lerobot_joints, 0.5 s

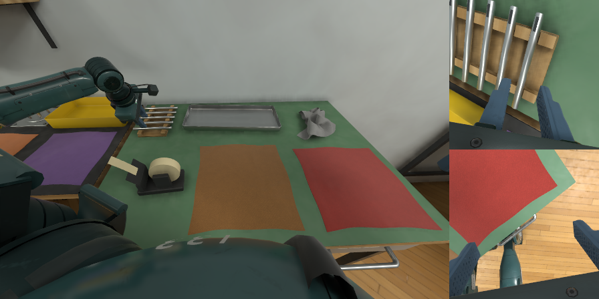R joints 129 58 -112 102 -69 97 -139, 430 -302 1021, 0 0 -100, 0 -100 0, 110. L joints 105 93 -103 112 71 -76 -40, 418 505 899, 37 21 -91, -79 -44 -42, 32. Torso joints 304. Base. Head 25 45. Camera 103 34 1235, 64 30 -71, 42 -91 0
{"right_j1.pos": 128.6, "right_j2.pos": 58.3, "right_j3.pos": -112.2, "right_j4.pos": 102.1, "right_j5.pos": -68.7, "right_j6.pos": 97.1, "right_j7.pos": -138.8, "right_grip.pos": 100, "left_j1.pos": 104.7, "left_j2.pos": 93.3, "left_j3.pos": -102.5, "left_j4.pos": 112.3, "left_j5.pos": 70.8, "left_j6.pos": -76.1, "left_j7.pos": -40.0, "left_grip.pos": 29, "t1.pos": 304.5, "forward.pos": 0.0, "left.pos": 0.0, "turn_left.pos": 0.0, "pan.pos": 25.0, "tilt.pos": 45.1}

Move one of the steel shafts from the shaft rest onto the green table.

{"right_j1.pos": 128.6, "right_j2.pos": 58.3, "right_j3.pos": -112.2, "right_j4.pos": 102.1, "right_j5.pos": -68.7, "right_j6.pos": 97.0, "right_j7.pos": -138.8, "right_grip.pos": 100, "left_j1.pos": 100.7, "left_j2.pos": 91.0, "left_j3.pos": -105.3, "left_j4.pos": 108.8, "left_j5.pos": 69.0, "left_j6.pos": -68.5, "left_j7.pos": -39.8, "left_grip.pos": 26, "t1.pos": 304.5, "forward.pos": 0.0, "left.pos": -0.1, "turn_left.pos": 0.0, "pan.pos": 24.8, "tilt.pos": 45.1}
